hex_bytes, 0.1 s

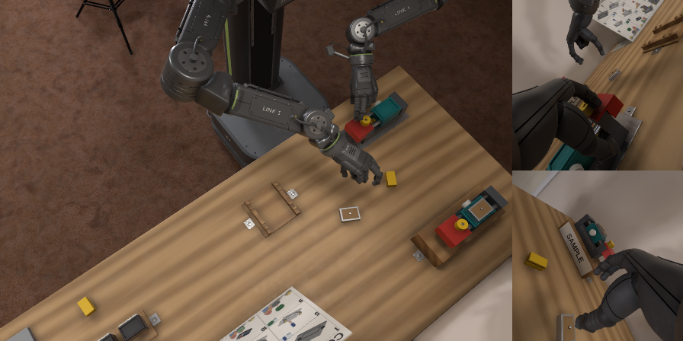R 255 1029 416, 22 93 -29, 88 -32 -34, 62, tips 12 2 105, 20 76 105, 5 76 105, -9 34 55, -18 32 50. L 272 1076 634, 3 94 -34, -9 34 94, 57, tips 13 -5 105, 20 -73 105, 10 -75 105, -8 -34 55, -18 -33 50. Base. Camera 1955, 0 92 39, 100 0 0

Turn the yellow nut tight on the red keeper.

8058017FC8008008003AA80080080080080080080080080080080080080080080079D7EC7FF80080080058580080080080080080080080E7FA8008008008008008007FC7FF801
